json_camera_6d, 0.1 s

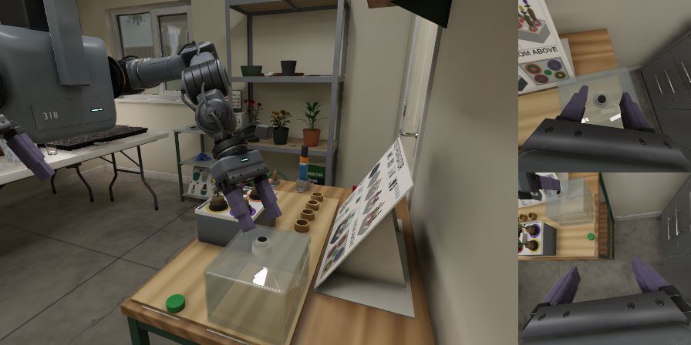R -350 22 407, 49 82 30, -22 45 -87, 94. L 3 83 528, 41 90 -15, -71 22 -67, 58. Base. Camera 436, 0 -95 -32
{"right": {"position": [-0.350, 0.022, 0.407], "rotation": [0.844, -0.361, -0.397, -0.215, 0.449, -0.867], "gripper": 0.094}, "left": {"position": [0.003, 0.083, 0.528], "rotation": [0.569, -0.378, -0.730, -0.712, 0.218, -0.667], "gripper": 0.058}, "base": [0.000, 0.000, 0.000]}

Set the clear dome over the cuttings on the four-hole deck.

{"right": {"position": [-0.350, 0.022, 0.408], "rotation": [0.844, -0.362, -0.397, -0.215, 0.450, -0.867], "gripper": 0.094}, "left": {"position": [0.004, 0.088, 0.530], "rotation": [0.566, -0.380, -0.732, -0.713, 0.220, -0.666], "gripper": 0.058}, "base": [0.000, 0.000, 0.000]}
